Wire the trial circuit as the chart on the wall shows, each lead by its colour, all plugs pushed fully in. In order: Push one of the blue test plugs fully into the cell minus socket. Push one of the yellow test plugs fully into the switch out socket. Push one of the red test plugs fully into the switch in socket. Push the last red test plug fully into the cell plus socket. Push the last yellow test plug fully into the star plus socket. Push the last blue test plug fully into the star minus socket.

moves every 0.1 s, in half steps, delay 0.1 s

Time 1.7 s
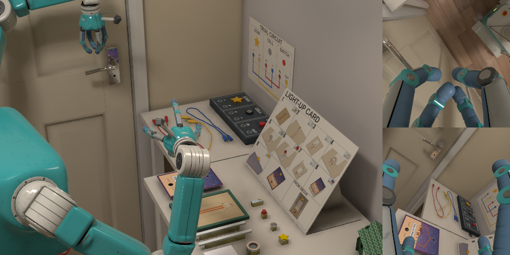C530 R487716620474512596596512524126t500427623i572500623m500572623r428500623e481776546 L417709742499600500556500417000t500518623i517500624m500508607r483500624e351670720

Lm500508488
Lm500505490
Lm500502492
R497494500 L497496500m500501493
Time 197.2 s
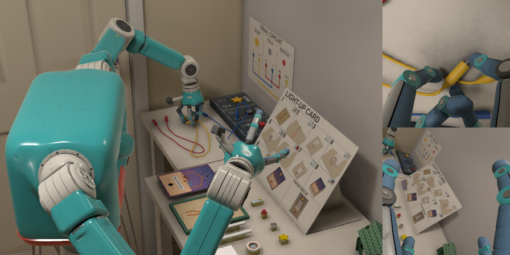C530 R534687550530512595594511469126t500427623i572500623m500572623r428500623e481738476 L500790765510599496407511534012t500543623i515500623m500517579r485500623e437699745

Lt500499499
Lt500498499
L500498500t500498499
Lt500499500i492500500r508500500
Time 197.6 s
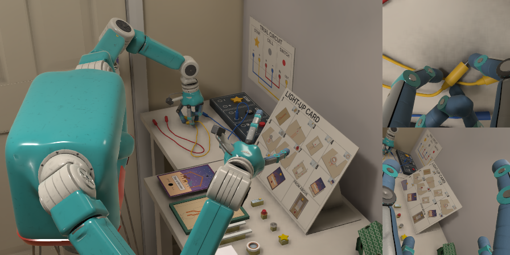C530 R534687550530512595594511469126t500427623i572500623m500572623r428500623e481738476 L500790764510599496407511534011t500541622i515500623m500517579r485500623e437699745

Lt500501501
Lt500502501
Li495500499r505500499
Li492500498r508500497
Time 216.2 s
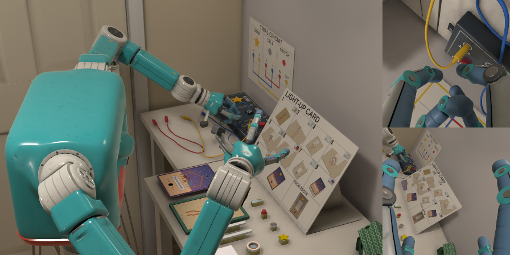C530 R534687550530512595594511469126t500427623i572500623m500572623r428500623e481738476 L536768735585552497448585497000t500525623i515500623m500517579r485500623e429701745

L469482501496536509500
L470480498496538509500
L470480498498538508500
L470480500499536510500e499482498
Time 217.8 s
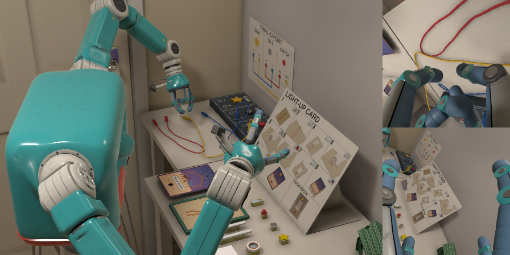C530 R534687550530512595594511469126t500427623i572500623m500572623r428500623e481738476 L488771748523587457440547565000t500525623i515500623m500517579r485500623e434673740

L456524535521530509500
L467528536521530505500
L475528534521532500500
L480528534522532499500
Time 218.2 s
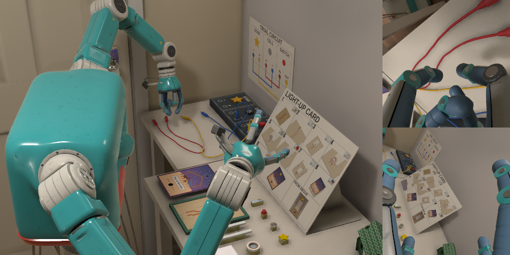C530 R534687550530512595594511469126t500427623i572500623m500572623r428500623e481738476 L478777756509594467454533583000t500525623i515500623m500517579r485500623e431678741

L482528535521532497500
L481528533520532498500
L482524530518528499500
L487520526516524500500
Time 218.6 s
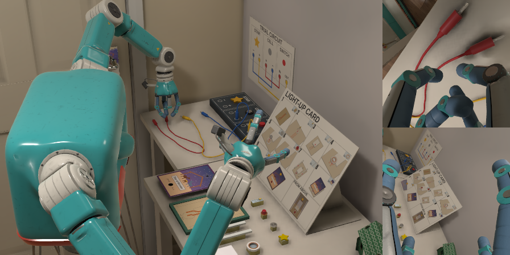C530 R534687550530512595594511469126t500427623i572500623m500572623r428500623e481738476 L474784764504598480476520595000t500525623i515500623m500517579r485500623e427684743

L490514519512518501500
L493508513507512501500
L494504506504506500500
hold
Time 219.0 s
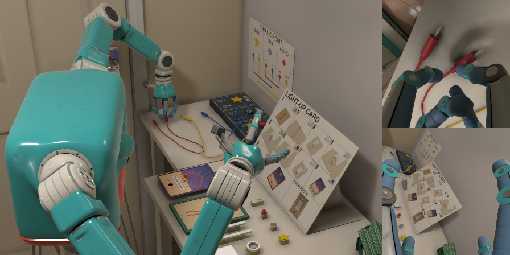C530 R534687550530512595594511469126t500427623i572500623m500572623r428500623e481738476 L472787768502599487487513598000t500525623i515500623m500517579r485500623e426686744

hold
hold
Lt500511500
Lt500518500
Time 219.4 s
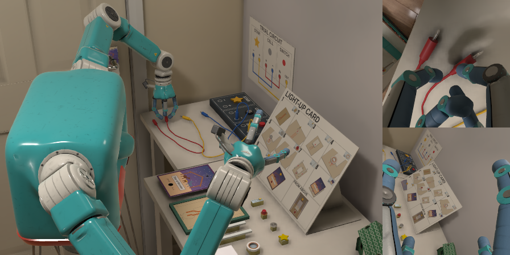C530 R534687550530512595594511469126t500427623i572500623m500572623r428500623e481738476 L472787768502599488488512598000t500527623i515500623m500517579r485500623e426686744

hold
hold
hold
hold
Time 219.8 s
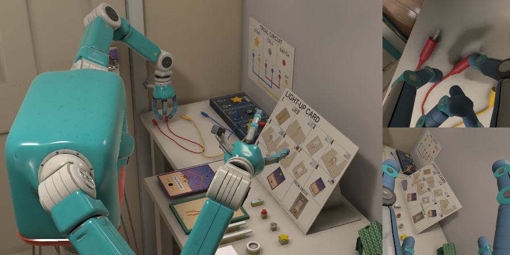C530 R534687550530512595594511469126t500427623i572500623m500572623r428500623e481738476 L472787768502599488488512598013t500543623i515500623m500517579r485500623e426686744

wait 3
L502500504
L504504507500502500500
L503506510
L503506510500502500500
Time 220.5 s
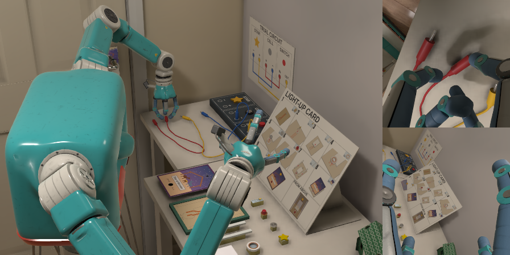C530 R534687550530512595594511469126t500427623i572500623m500572623r428500623e481738476 L473788769502599488489512599013t500543623i515500623m500517579r485500623e425689744

L503502505500502500500
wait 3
L498498501
L497500499
L497502499
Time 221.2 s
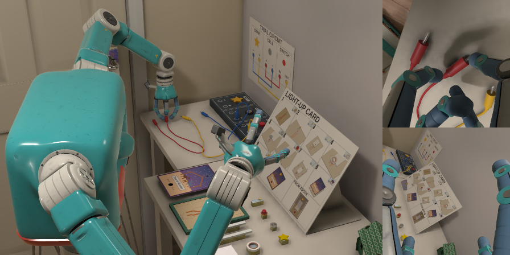C530 R534687550530512595594511469126t500427623i572500623m500572623r428500623e481738476 L473788770501599488489512599013t500543623i515500623m500517579r485500623e425691745

L497504499
L498504501
hold
L500500500
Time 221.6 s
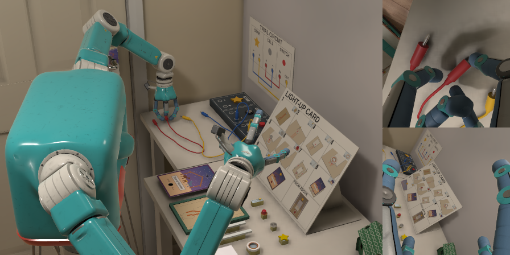C530 R534687550530512595594511469126t500427623i572500623m500572623r428500623e481738476 L473790770501599488489512599013t500543623i515500623m500517579r485500623e424692745

hold
hold
Lt500499500
Lt500498500
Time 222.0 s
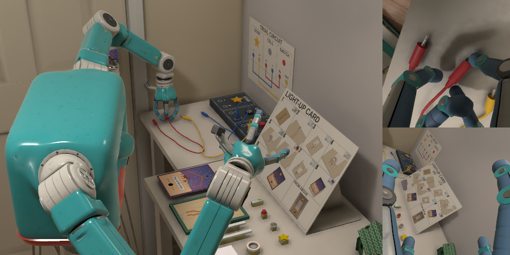C530 R534687550530512595594511469126t500427623i572500623m500572623r428500623e481738476 L473790770501599488489512599013t500543623i515500623m500517579r485500623e424692745

L500500500500496500500t500497499
L500500500500494500500t500496499
L501500502500492500500
L501498502500492500500t500499500
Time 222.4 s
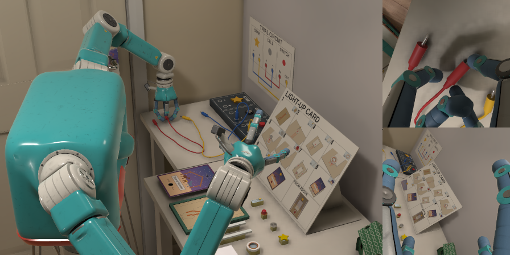C530 R534687550530512595594511469126t500427623i572500623m500572623r428500623e481738476 L473790770502599488487512598009t500540622i515500623m500517579r485500623e424693745

Lt500502501
L500498500t500504501
hold
hold
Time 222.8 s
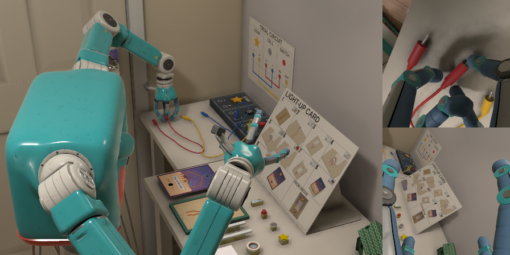C530 R534687550530512595594511469126t500427623i572500623m500572623r428500623e481738476 L474790770502599488484512598011t500542623i515500623m500517579r485500623e424693745

Li494500500r506500500
hold
hold
hold
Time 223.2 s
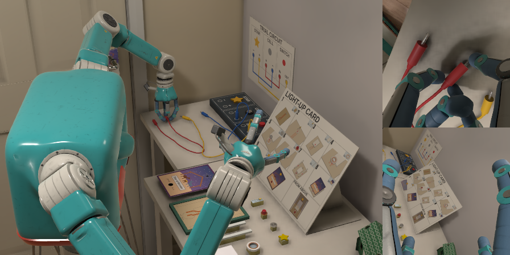C530 R534687550530512595594511469126t500427623i572500623m500572623r428500623e481738476 L474790770502599488484512598012t500543623i511500624m500517579r489500624e424693745

Li496500499r504500499
Lt500499500i494500498r506500499
Li492500497r507500498
Lt500497499i492500496r507500498
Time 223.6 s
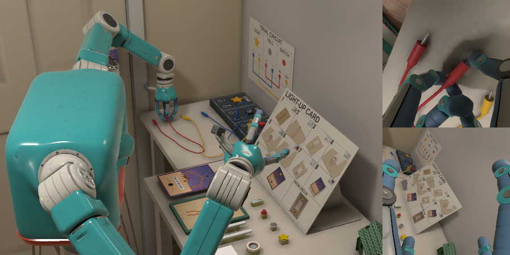C530 R534687550530512595594511469126t500427623i572500623m500572623r428500623e481738476 L474790770502599488484512598012t500543623i509500624m500517579r491500624e425693745

Lt500497499i492500495r507500496
Lt500497499i492500495r508500495
hold
hold
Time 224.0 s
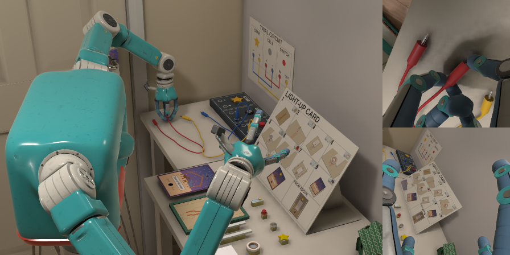C530 R534687550530512595594511469126t500427623i572500623m500572623r428500623e481738476 L474790770502599488484512598009t500540622i508500623m500517579r491500624e425693745

L500496500504498500500
L499492498510498501500
L499486498518500504500t500503501i501500500r500500499
L498484496523500505500i501500501r501500499
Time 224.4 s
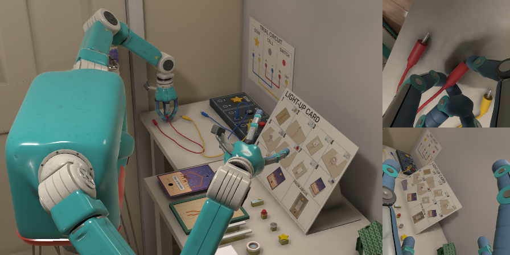C530 R534687550530512595594511469126t500427623i572500623m500572623r428500623e481738476 L474789770501600496483504598009t500540622i508500623m500517579r491500624e426688744

L498484496525500505500t500503501
L498484496524500503500r503500499
L498486496520500503500i497500499
L501490497515500503500i495500498r504500499
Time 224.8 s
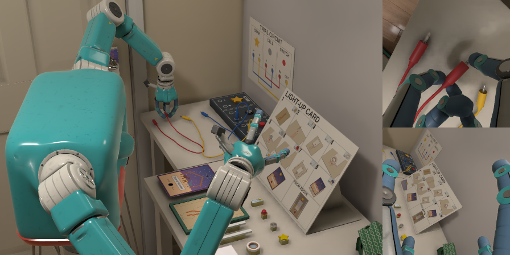C530 R534687550530512595594511469126t500427623i572500623m500572623r428500623e481738476 L474786770498599513483487598012t500543623i510500624m500517579r491500623e430680742

L500494500
L500496500
hold
hold
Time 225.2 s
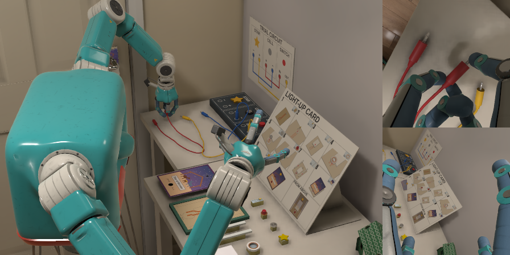C530 R534687550530512595594511469126t500427623i572500623m500572623r428500623e481738476 L474786770497599516483483597012t500543623i509500624m500517579r491500624e430679742

Li499500499r501500499
Li498500498r501500498
Li497500497
L498498501502500499500i496500497r502500498
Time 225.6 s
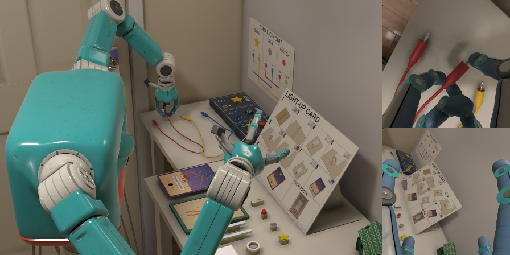C530 R534687550530512595594511469126t500427623i572500623m500572623r428500623e481738476 L474786770497599516483483597012t500543623i509500623m500517579r491500623e430679742

Li496500497r503500498
Li496500498r504500498
hold
hold
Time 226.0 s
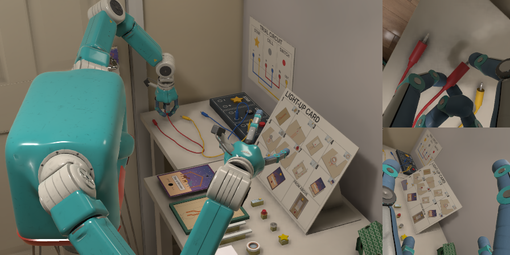C530 R534687550530512595594511469126t500427623i572500623m500572623r428500623e481738476 L474786770497598517483483597012t500543623i508500622m500517579r491500623e430679742

hold
Lt500482500i500500502r502500501
Lr503500501
Lt500485500i498500502r505500501
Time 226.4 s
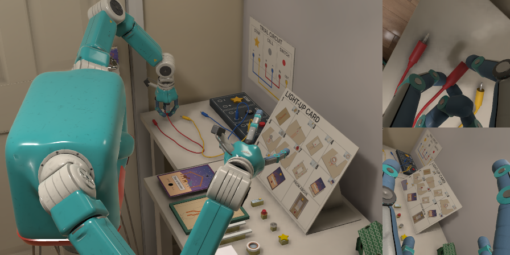C530 R534687550530512595594511469126t500427623i572500623m500572623r428500623e481738476 L474786770497598517483483597001t500532624i510500624m500517579r491500624e430679742

Lt500488498i498500500r504500499
Lt500496499i499500499r500500499
Lt500501500i500500499r498500499
Li501500499
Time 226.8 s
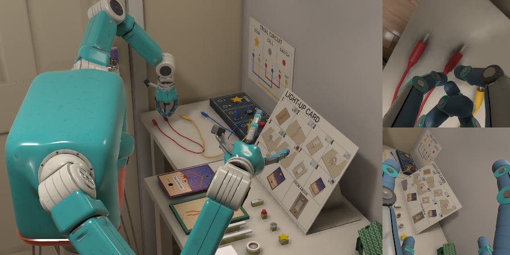C530 R534687550530512595594511469126t500427623i572500623m500572623r428500623e481738476 L474786770497598517483483597000t500523623i507500624m500517579r493500623e430679742

hold
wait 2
Lt500518500i507500500r493500500
hold
hold
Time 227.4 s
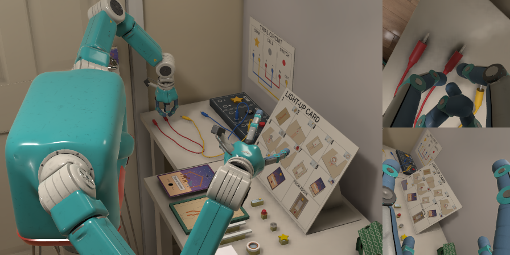C530 R534687550530512595594511469126t500427623i572500623m500572623r428500623e481738476 L474786770497598517483483597003t500534624i511500623m500517579r489500623e430679742

hold
Lt500502500
hold
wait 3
L498500501495498498500
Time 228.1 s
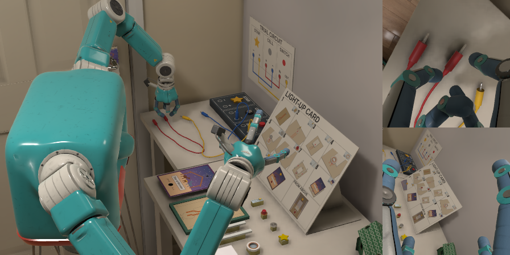C530 R534687550530512595594511469126t500427623i572500623m500572623r428500623e481738476 L474786770497598517483483597012t500543623i515500623m500517579r485500623e430679742

L499502503487494498500
L498504505482490496500
L498506508477486495500
L498506508476486493500
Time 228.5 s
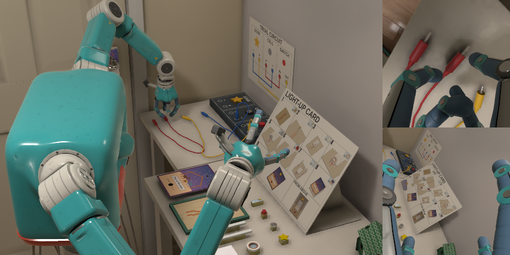C530 R534687550530512595594511469126t500427623i572500623m500572623r428500623e481738476 L474787771499600505476495597012t500543623i515500623m500517579r485500623e428683743

L499506507476486493500
L498506505479490495500
L497504504485492497500
L499500503492496498500
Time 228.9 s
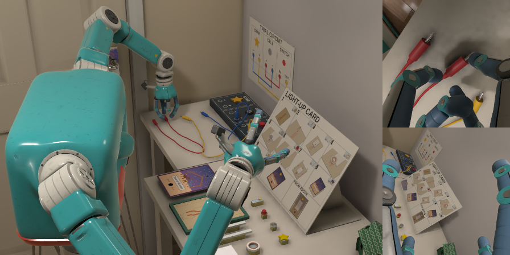C530 R534687550530512595594511469126t500427623i572500623m500572623r428500623e481738476 L473789771503599489468511594012t500543623i515500623m500517579r485500623e425690745

hold
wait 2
L497498499
L496500500
hold
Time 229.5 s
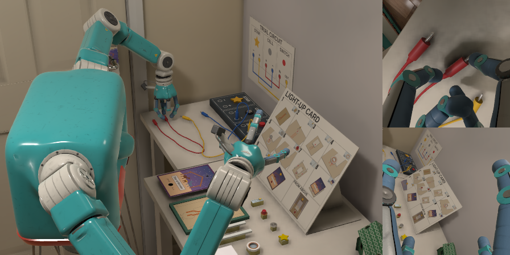C530 R534687550530512595594511469126t500427623i572500623m500572623r428500623e481738476 L473789772504599488468513594012t500543623i515500623m500517579r485500623e425691745

L498502501
L498504501
L497504499
Lt500499499
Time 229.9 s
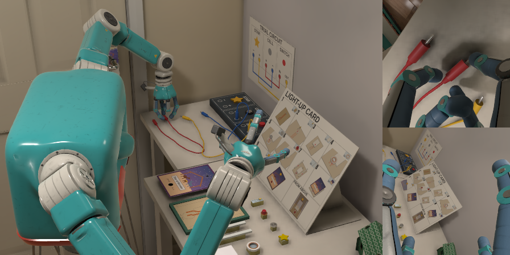C530 R534687550530512595594511469126t500427623i572500623m500572623r428500623e481738476 L473790772504599488468513594013t500543623i515500623m500517579r485500623e425692745

Lt500498499
L500498500t500497499
hold
Lt500500501
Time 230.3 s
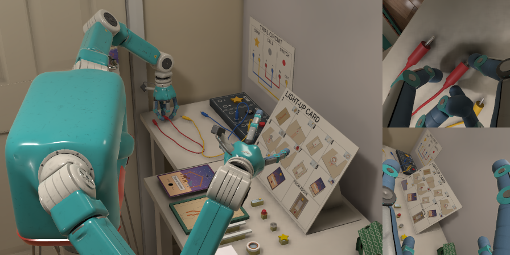C530 R534687550530512595594511469126t500427623i572500623m500572623r428500623e481738476 L473790772504599488468512594011t500541622i515500623m500517579r485500623e425692745

Lt500502501
hold
Lt500502500
Lt500501500
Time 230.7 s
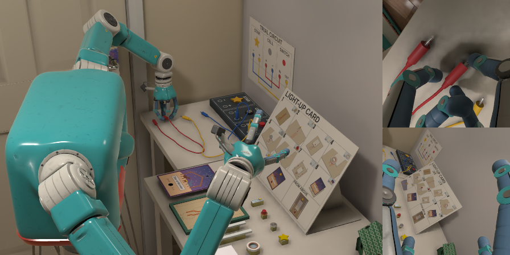C530 R534687550530512595594511469126t500427623i572500623m500572623r428500623e481738476 L473790772504599488468512594012t500542623i515500623m500517579r485500623e425692745

hold
L500498500500498500500
L501500497500496500500
hold
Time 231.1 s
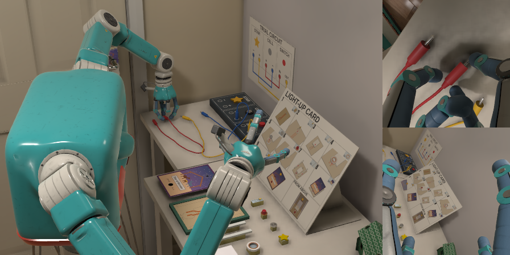C530 R534687550530512595594511469126t500427623i572500623m500572623r428500623e481738476 L473790772504599488467512594012t500543623i515500623m500517579r485500623e425692745

hold
Lt500501500i497500500r503500500
Lt500499500i493500500r506500500
Lt500498500r506500500
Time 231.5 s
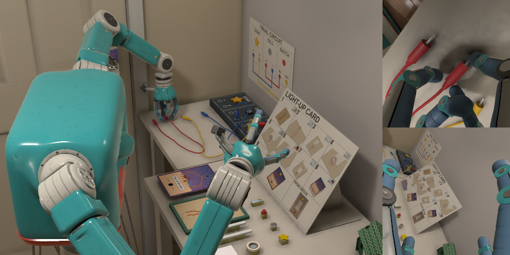C530 R534687550530512595594511469126t500427623i572500623m500572623r428500623e481738476 L473790771504599488466512593013t500543623i513500623m500517579r487500623e425692745

Lt500496500
Lt500496499
Li497500499r504500499
Li495500498r506500498
Lt500499500i494500498r507500498
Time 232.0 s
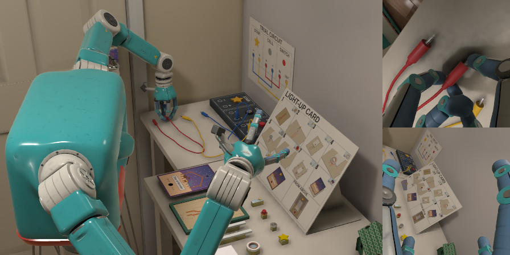C530 R534687550530512595594511469126t500427623i572500623m500572623r428500623e481738476 L473790771504599488466512593010t500540622i510500624m500517579r490500624e425692745

Lt500501500i493500497r508500497
Lt500503501i492500496r508500496
Lt500505501i492500495r508500495
hold
